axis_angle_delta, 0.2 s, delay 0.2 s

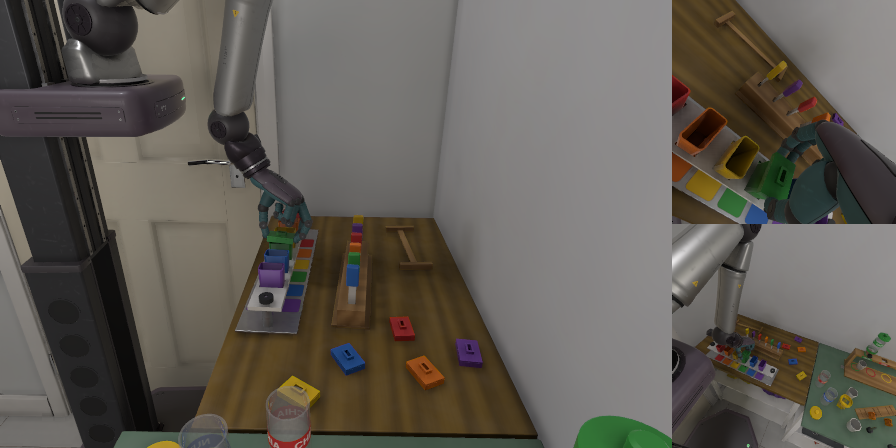R 365 -55 109, -10 -13 -99, 99 -9 -9, 48, tips 14 15 124, 23 78 125, 6 77 125, -10 43 56, -22 41 51. Camera 438 -843 493, 4 91 -42, 100 -4 1

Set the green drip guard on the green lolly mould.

position: -0.4 -0.2 -0.6; rotation: 0.79 -0.61 0.01 7.6; gripper: 3.3; thumb: 0.1 2.4 -0.5; index: -0.1 -1.2 -0.2; middle: 0.0 -1.3 -0.3; ring: 0.0 0.0 0.0; little: 0.1 -0.1 0.1
